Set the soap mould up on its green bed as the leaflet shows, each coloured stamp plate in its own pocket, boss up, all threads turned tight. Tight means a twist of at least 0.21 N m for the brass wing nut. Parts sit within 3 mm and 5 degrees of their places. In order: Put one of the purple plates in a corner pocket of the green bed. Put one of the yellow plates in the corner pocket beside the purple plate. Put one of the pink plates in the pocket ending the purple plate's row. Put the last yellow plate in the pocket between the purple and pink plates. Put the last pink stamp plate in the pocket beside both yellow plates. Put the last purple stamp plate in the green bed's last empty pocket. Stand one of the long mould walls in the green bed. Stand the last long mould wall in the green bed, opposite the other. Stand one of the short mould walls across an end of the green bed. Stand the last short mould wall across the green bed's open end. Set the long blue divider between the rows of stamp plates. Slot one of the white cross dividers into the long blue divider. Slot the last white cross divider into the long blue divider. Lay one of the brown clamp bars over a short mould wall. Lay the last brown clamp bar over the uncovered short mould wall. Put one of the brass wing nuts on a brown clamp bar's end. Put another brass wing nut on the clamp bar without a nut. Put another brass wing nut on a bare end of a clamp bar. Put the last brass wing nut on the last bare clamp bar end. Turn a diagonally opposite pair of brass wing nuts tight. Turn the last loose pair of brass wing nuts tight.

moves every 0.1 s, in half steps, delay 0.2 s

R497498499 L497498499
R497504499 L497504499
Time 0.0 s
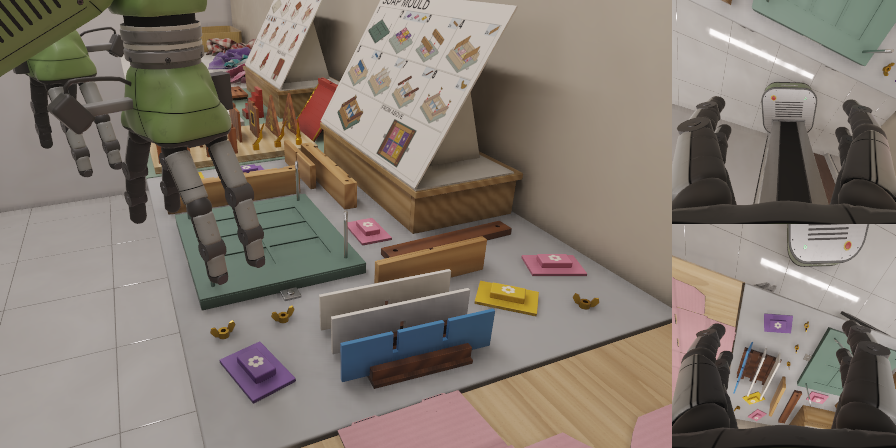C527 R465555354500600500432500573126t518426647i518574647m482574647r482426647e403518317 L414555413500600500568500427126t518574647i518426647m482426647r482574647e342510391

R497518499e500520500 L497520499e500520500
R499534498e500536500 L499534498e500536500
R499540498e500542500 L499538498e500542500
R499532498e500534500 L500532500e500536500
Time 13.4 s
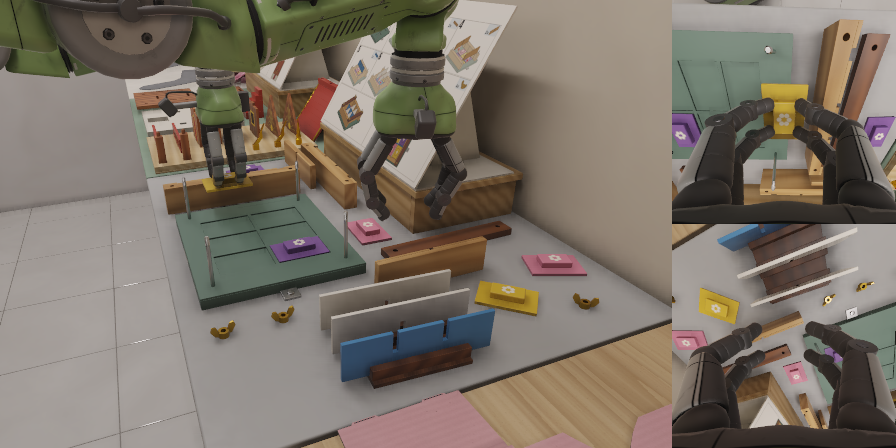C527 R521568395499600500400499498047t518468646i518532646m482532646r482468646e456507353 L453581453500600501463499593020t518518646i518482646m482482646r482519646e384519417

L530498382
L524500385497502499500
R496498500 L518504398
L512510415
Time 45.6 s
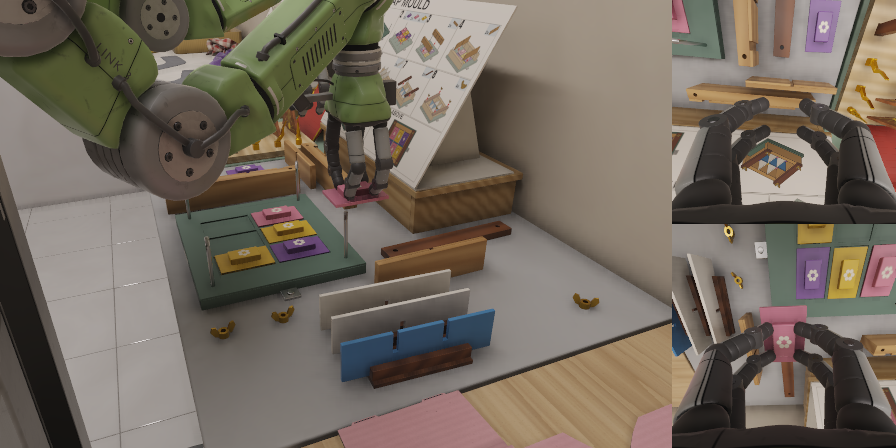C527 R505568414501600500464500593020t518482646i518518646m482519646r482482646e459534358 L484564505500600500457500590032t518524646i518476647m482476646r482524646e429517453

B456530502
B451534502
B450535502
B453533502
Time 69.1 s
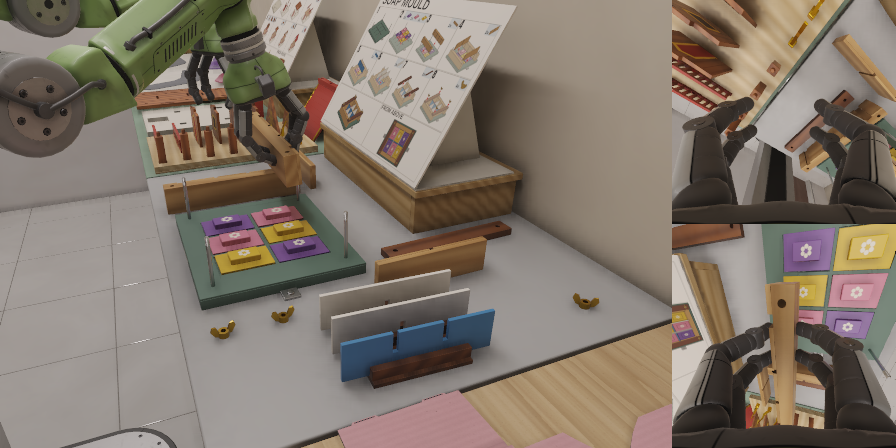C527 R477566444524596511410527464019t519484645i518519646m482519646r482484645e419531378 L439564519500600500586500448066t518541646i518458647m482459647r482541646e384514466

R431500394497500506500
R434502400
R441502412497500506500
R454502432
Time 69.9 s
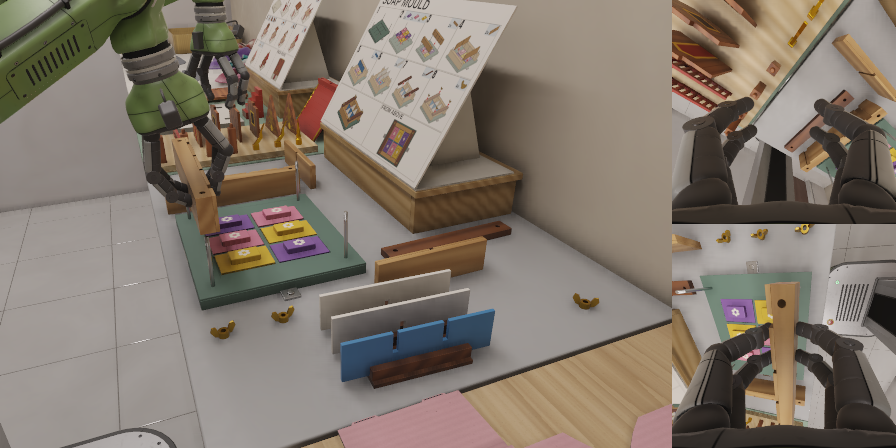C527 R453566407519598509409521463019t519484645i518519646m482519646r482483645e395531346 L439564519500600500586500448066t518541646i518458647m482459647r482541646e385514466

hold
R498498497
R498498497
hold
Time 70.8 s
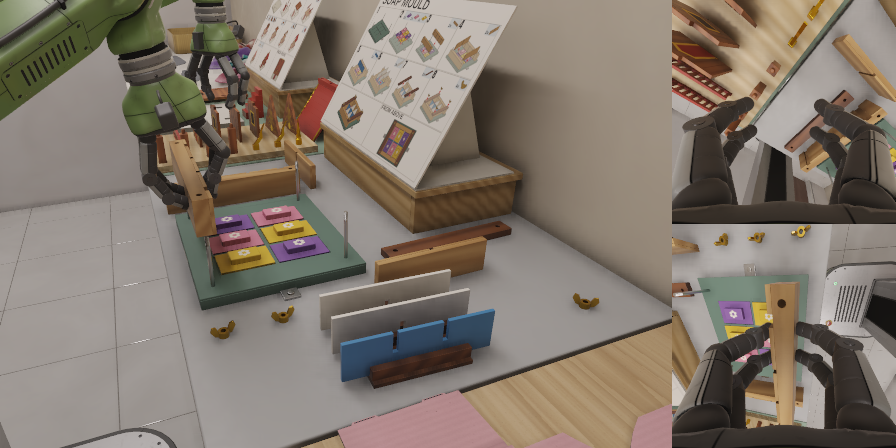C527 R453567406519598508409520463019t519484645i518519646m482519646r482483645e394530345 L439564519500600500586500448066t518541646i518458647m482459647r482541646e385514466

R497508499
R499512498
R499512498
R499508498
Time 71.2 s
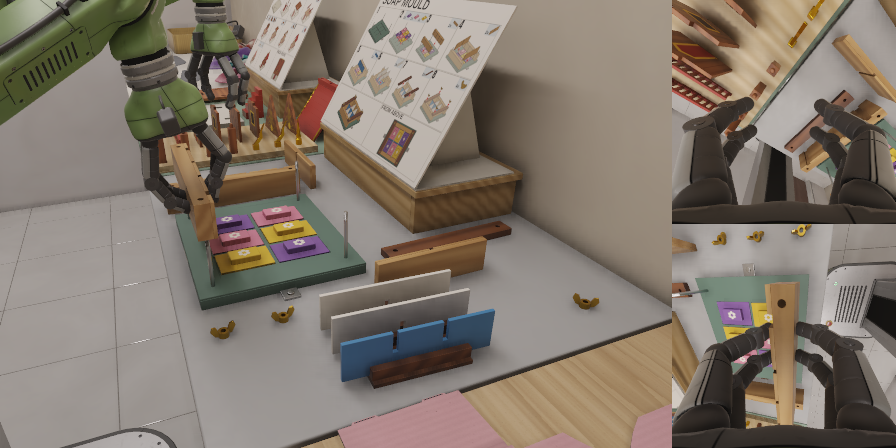C527 R453568406518598508409520463019t519484645i518519646m482519646r482483645e394531345 L439564519500600500586500448066t518541646i518458647m482459647r482541646e385514466

hold
hold
hold
hold
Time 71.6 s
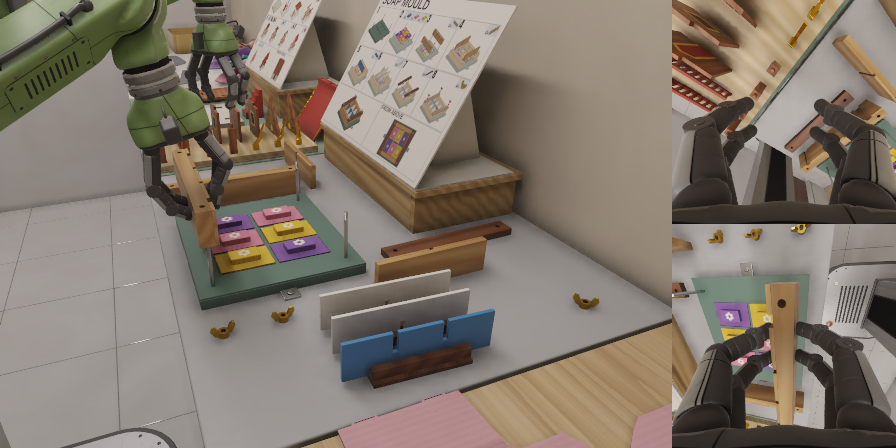C527 R453571406519598508409520463019t519484645i518519646m482519646r482483645e394532345 L439564519500600500586500448066t518541646i518458647m482459647r482541646e385514466

hold
R497510499
R498522501
R498532501t500524489i500461477m500461476r500534482
R499538498
R499542498
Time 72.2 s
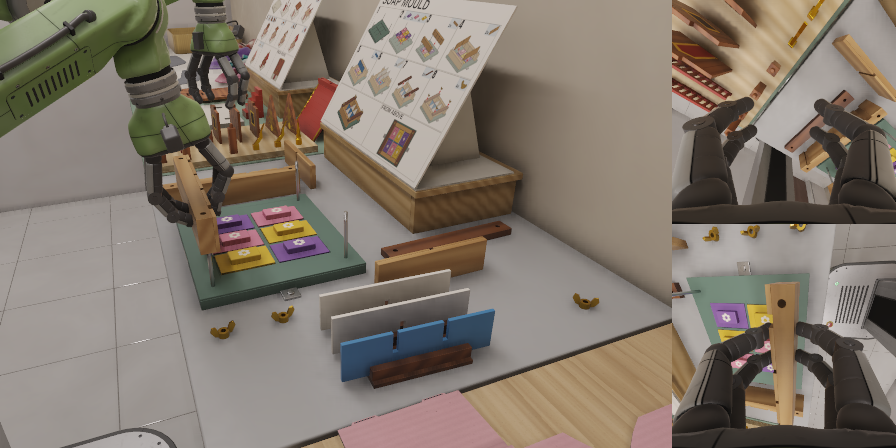C527 R453574406519598508409520463019t519484645i518519646m482519646r482483645e393532345 L439564519500600500586500448066t518541646i518458647m482459647r482541646e385514466

R497544499
R497538499
R496530498
R496520498
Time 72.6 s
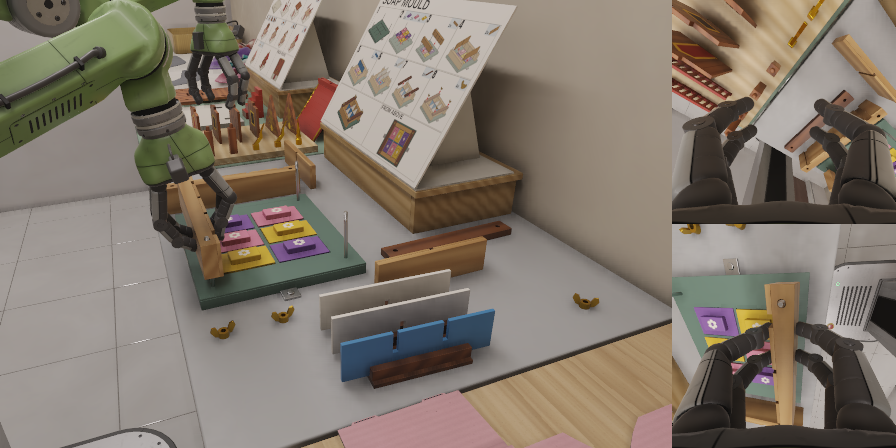C527 R453583406518598508409520463019t519484645i518519646m482519646r482483645e392534344 L439564519500600500586500448066t518541646i518458647m482459647r482541646e385514466

R496512498
hold
hold
hold
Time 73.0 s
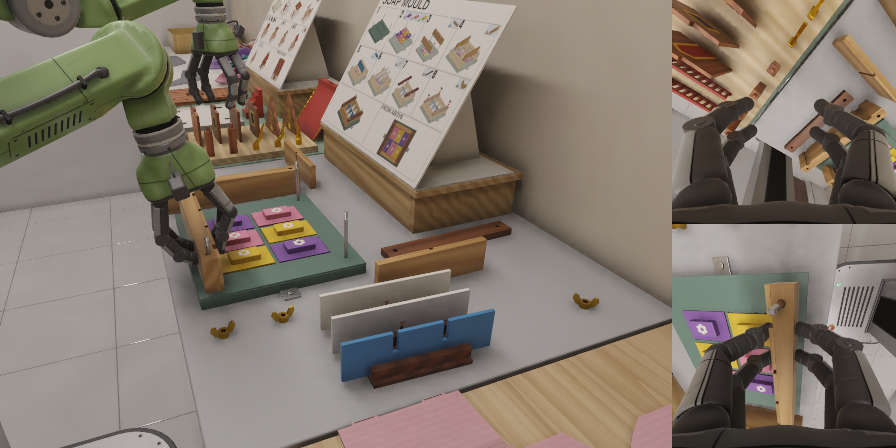C527 R453588406519598508409520464019t519483645i518518646m482518646r482483645e392535343 L439564519500600500586500448066t518541646i518458647m482459647r482541646e385514466

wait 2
R497502499500500500500t500513495i500479491m500478491r500518493 L503502489500506500500t500494500i500506500m500506500r500494501
Rt500501500i500499500m500499500r500501500 L511506475500510500500t500489500i500511500m500511500r500489501
Rt500499500i500501500m500501500r500499500 L525512456500520500500t500488500i500512500m500512500r500488500
Rt500499500i500501500m500501500r500499500 L540518436500528500500t500493500i500508500m500507500r500493500
R500500500t500499500i500502500m500502500r500499500 L549526417500536500500t500496500i500507499m500507499r500493499
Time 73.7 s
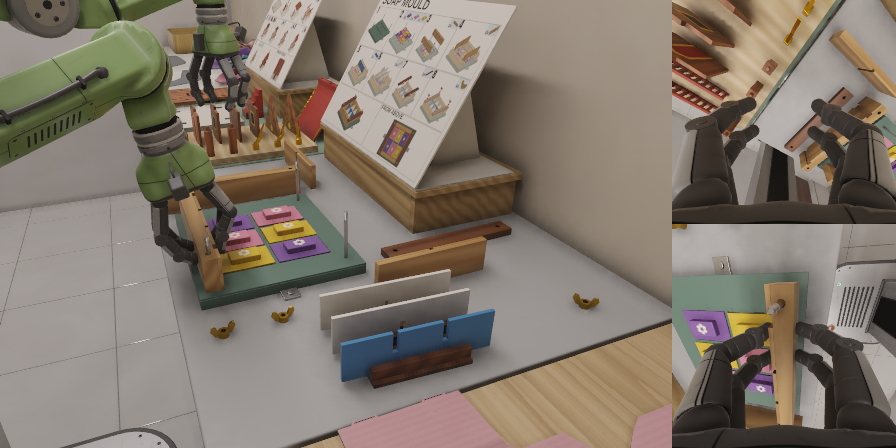C527 R453588406519598508409520463020t519483646i518519646m482519646r482483645e392535342 L440564518500600500584500446061t518538647i518461647m482462647r482538647e385514465

R500496500t500498500i500502500m500502500r500499500 L556530404500542500500i500502500m500503500r500498500
R499488498t500491500i500509500m500509500r500491500 L560530399499546498500t500498499i500503499m500503499r500497499
R499476498t500489500i500511500m500511500r500489500 L560530399499546498500t500493498i500510498m500510498r500491498
R499454498t500491500i500509500m500509500r500490500 L553530410499540498500t500499500i500502500m500502500r500498500
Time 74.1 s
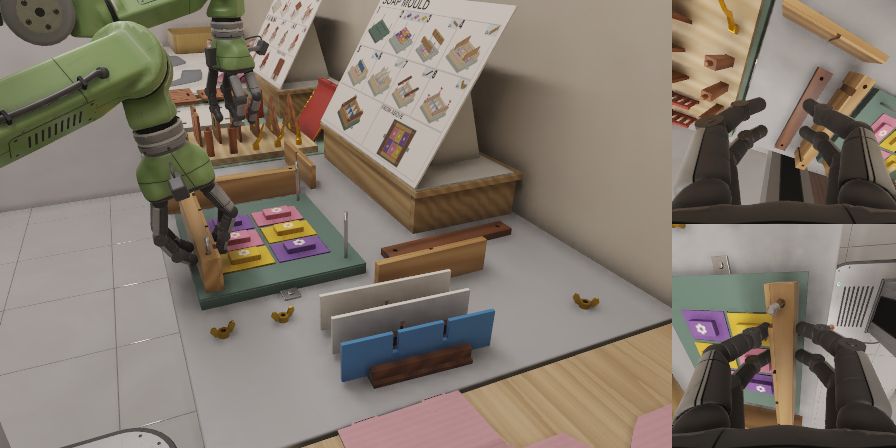C527 R453588406519598508409520463025t519480646i518522646m482521647r482480646e392535343 L451570501499600500567501426039t518528647i518472646m482473646r482527646e386516461

R499436498500504500500 L544528427499532498500t500495500i500507499m500508499r500493499
R498430497499512503500 L530524451499522498500t500502501i500497501m500496501r500503501
R496434493499526503500 L516522472498514497500r500503501
R494450485498548505500 L506516487
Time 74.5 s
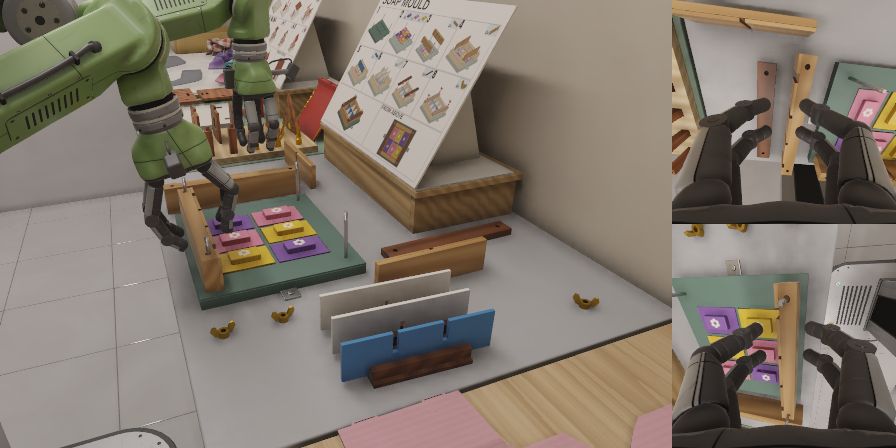C527 R453579406519598508409520464046t519469646i518532646m482532647r482469646e392534343 L463576482499600501543501410030t518524646i518477646m482478646r482522646e390519458

R493470479499570510500 L500508496
R491486473499588514500
R491496468502602515500 L498500501500500500500r500501500
R493500467503606514500e497492511
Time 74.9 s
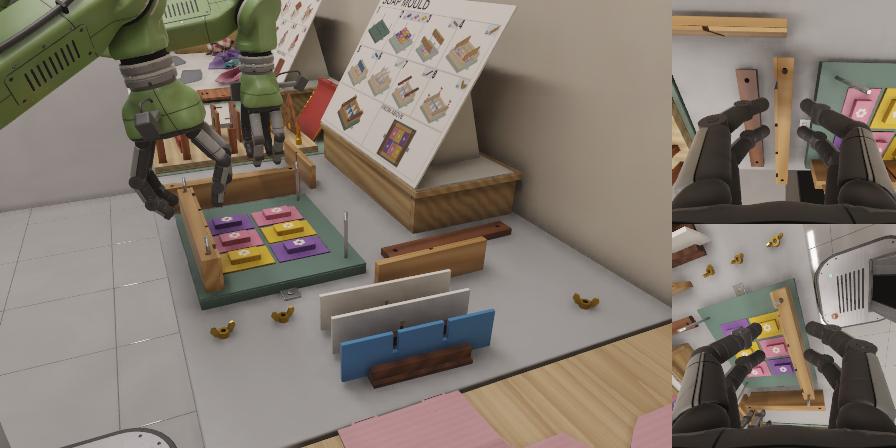C527 R452568403517598503402518489047t519469646i518532646m482532647r482468646e395531346 L465580478500600500537500407034t518525646i518475646m482475646r482525646e391520458

R492502465505604513500e490488506
R491500468506594510500e483492503
R491500473507580508500e482498501
R494500481505556504500e484498500
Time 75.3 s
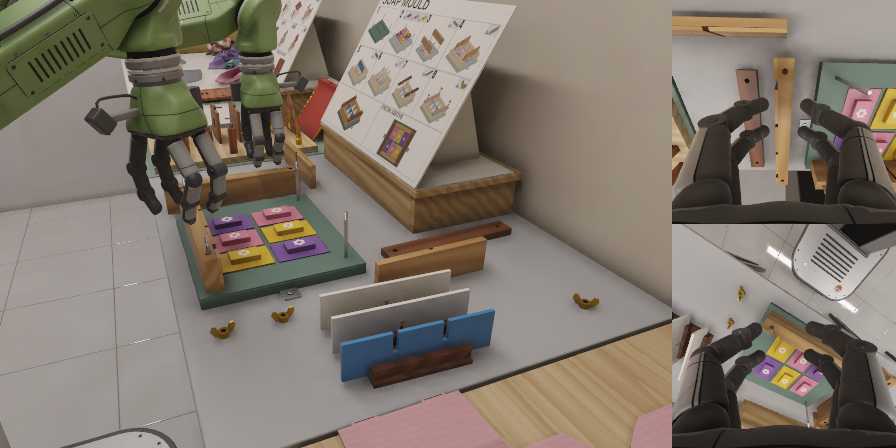C527 R451568396505600497425506566047t519468646i518532646m482532647r482468646e394530348 L465580479500600500537500407034t518525646i518475646m482475646r482525647e391519458

R498500488504534502500e488498500
R497500495503516501500e493496499
hold
hold
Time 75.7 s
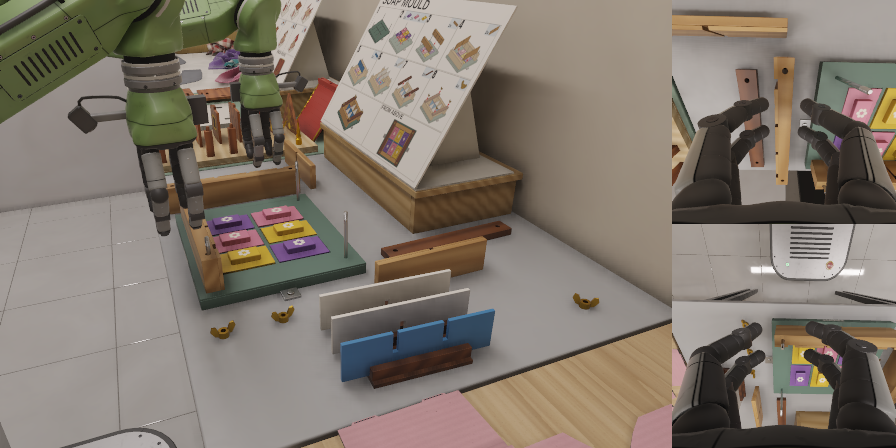C527 R449568392500600500458500591047t519469646i518532646m482532647r482468646e391529348 L465580478500600500537500407034t518525646i518475646m482475646r482526647e391519458

R499498498
hold
hold
hold
R498500501
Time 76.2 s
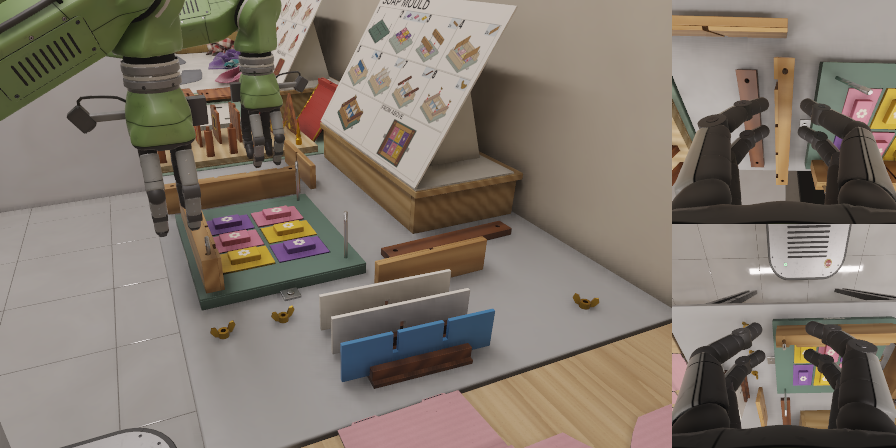C527 R449568391500600501462499593047t519468646i518532646m482532647r482468646e390529348 L465580479500600500537500407034t518525646i518475646m482475646r482526647e391519458

hold
L497500502
hold
L497498499
hold
L499506498
L498520501
L498532501
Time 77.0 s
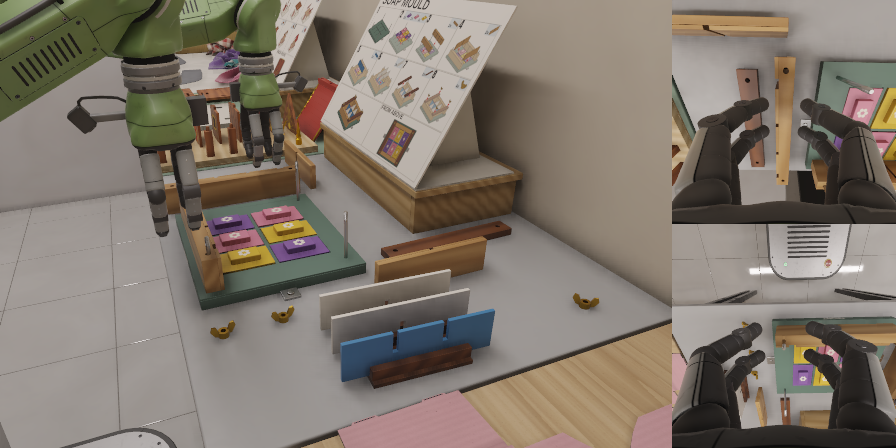C527 R449568392500600501462499593047t519469646i518532646m482532647r482468646e390529348 L465580479500600500537500407034t518525646i518475646m482475646r482526647e391519458

L497540499
L499538498
L499526498
L498514501
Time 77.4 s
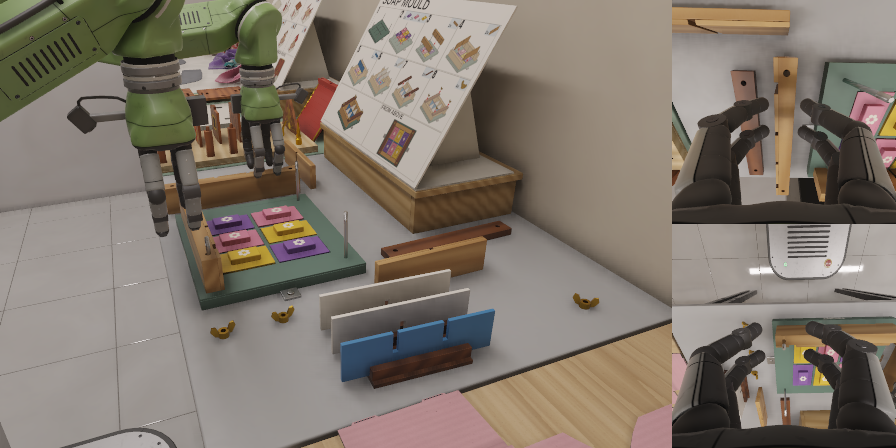C527 R449568391500600501462499593047t519469646i518532646m482532647r482468646e390529348 L465587479499600500537500407034t518525646i518475646m482475646r482526647e391522458

hold
hold
hold
hold
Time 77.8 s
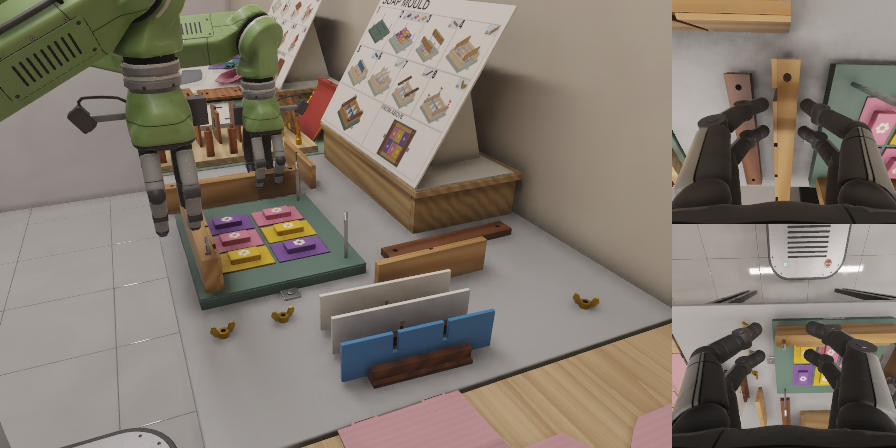C527 R449568391500600501462499593047t519468646i518532646m482532647r482468646e390529348 L465591479500600500537500407034t518525646i518475646m482475646r482526647e391523458

hold
Lt500496500i500504500m500505500r500495500
hold
Lt500496500i500504500r500495500
Lt500496500i500504500m500505500r500495500
Lt500496500i500504500m500505500r500495500
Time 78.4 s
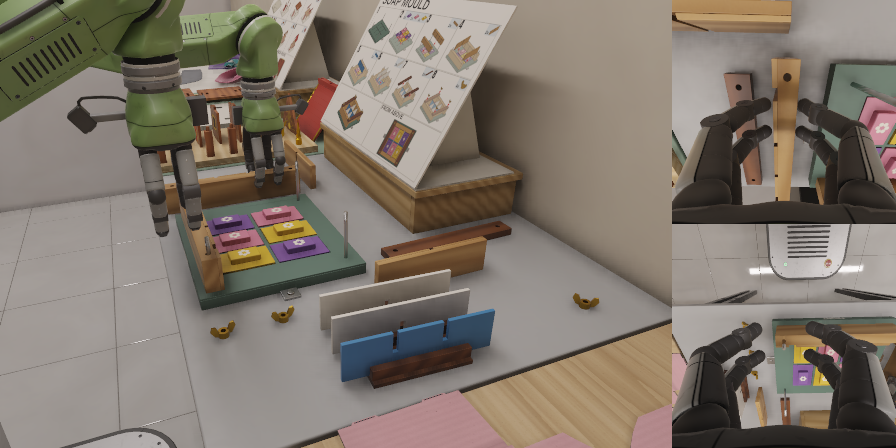C527 R449568391500600501462499593047t519469646i518532646m482532647r482468646e390529348 L465591479500600500537500407028t518522646i518478646m482478646r482522647e391523458

Lt500496500i500504500r500499500
Lt500499500i500501500m500501500r500498500
Lt500490496i500516494m500516494r500483494
Lt500479491i500530486m500530485r500469485
Lt500473486i500538478m500538477r500461477
L499494498m500537478
L499484498
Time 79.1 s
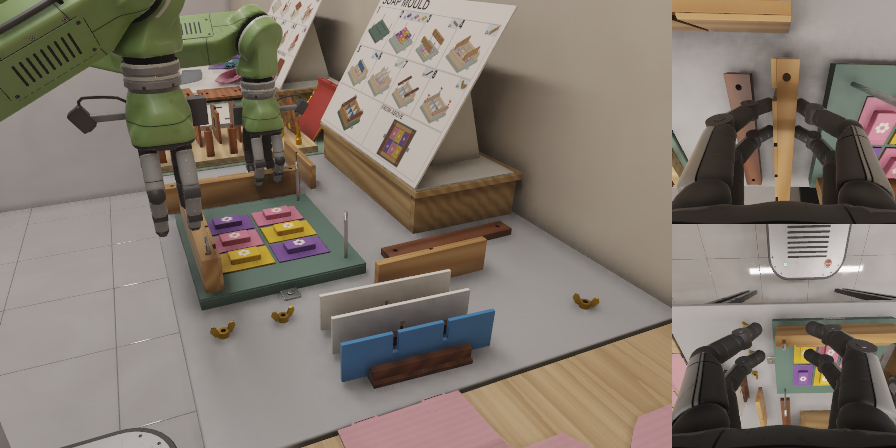C527 R449568391500600501462499593047t519469646i518532646m482532647r482468646e390529348 L465591479500600500537500407019t518518646i518482646m482483646r482518647e391523458

L497464499i500536479
L497444499
L499426498500498500500
L501412497500494500500
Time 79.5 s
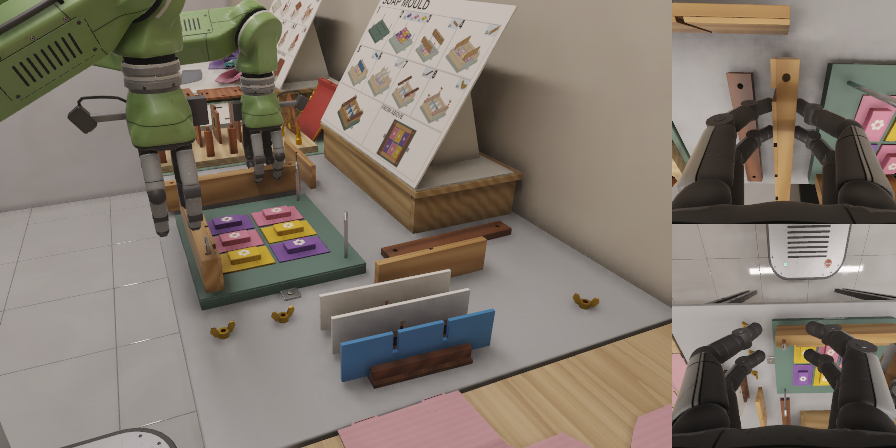C527 R450568392500600501462499593047t519468646i518532646m482532647r482468646e390529348 L465587479500600500537500407018t518517646i518483646m482483646r482517646e391522458

L504416491498486501500
L511432482499472503500
L519454473499456503500
L527476462499440503500
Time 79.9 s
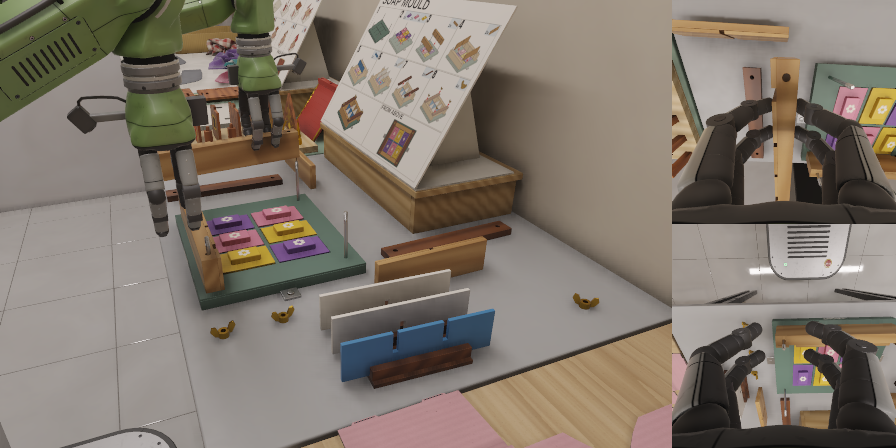C527 R449568392500600501462499593047t519468646i518532646m482532647r482468646e390529348 L465571478501600500542499409018t518517646i518483646m482483646r482517646e391517457

L532490454500430500500
L532494452500426500500
L532496452498424501500
L532498452497422499500
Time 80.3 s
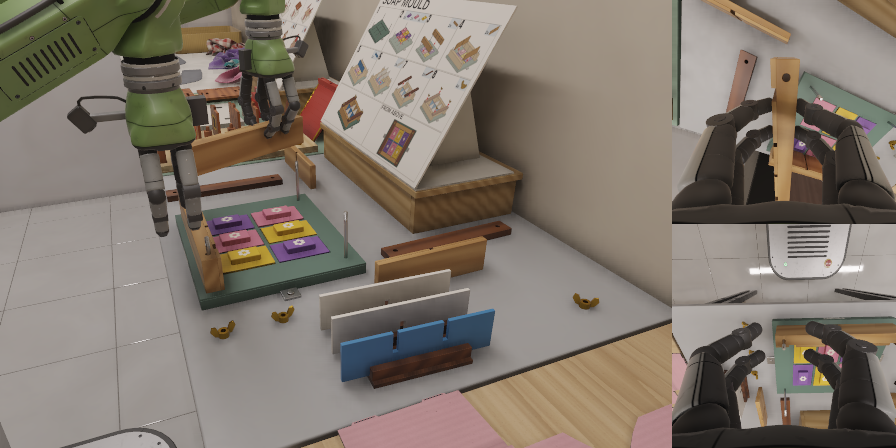C527 R449568392500600501462499593047t519469646i518532646m482532647r482468646e390529348 L471565471500600500574500433018t518517646i518483646m482483646r482517646e396516457

L533498453499422498500
L532496454500424500500
L528496456498428501500
L526498460499436498500
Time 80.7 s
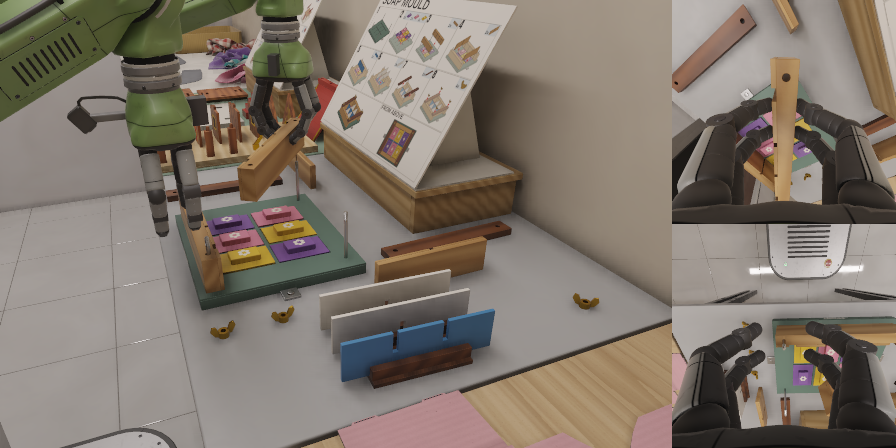C527 R449568391500600501462499593047t519468646i518532646m482532647r482468646e390529348 L479565461500600500599500484018t518517646i518483646m482483646r482517646e404518454

L519498469499452498500
L512496481499468498500
L506496490499482498500
R497498502
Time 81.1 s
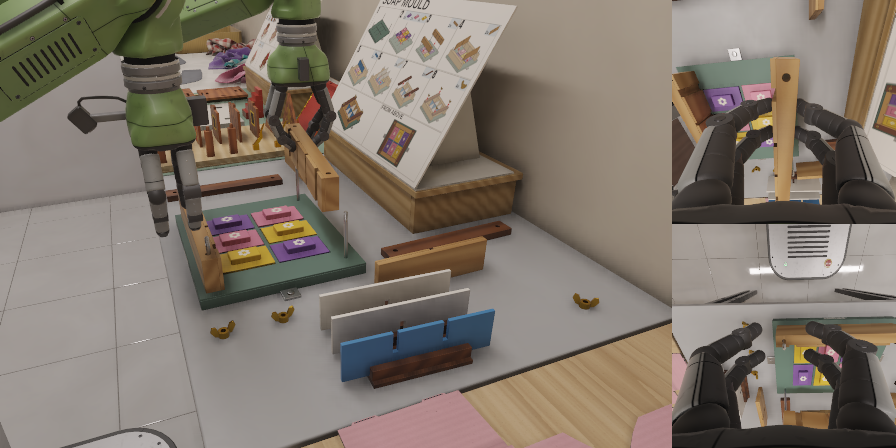C527 R450568391500600501462499593047t519469646i518532646m482532647r482468646e390529348 L485565453499600500596500530018t518517646i518483646m482483646r482517646e410518452

hold
L497498502497500499500
hold
hold
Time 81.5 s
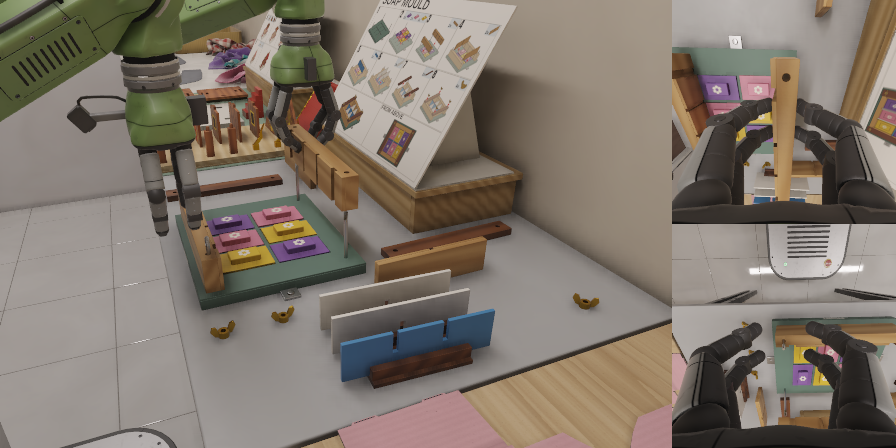C527 R449568392500600501462499593047t519468646i518532646m482532647r482468646e390529348 L486565451500600500593500537018t518517646i518483646m482483646r482517646e411518451

L497498499
hold
R497500499
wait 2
L498504501
L498510501
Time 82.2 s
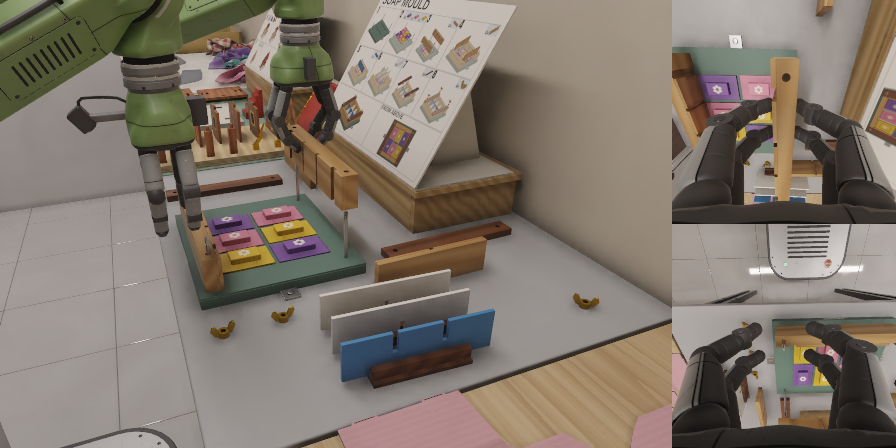C527 R449568392500600501462499593047t519469646i518532646m482532647r482468646e390529348 L486565451500600500593500537018t518517646i518483646m482483646r482517646e411519451

L497514502
L498514501499502498500
L497512499
L497506499
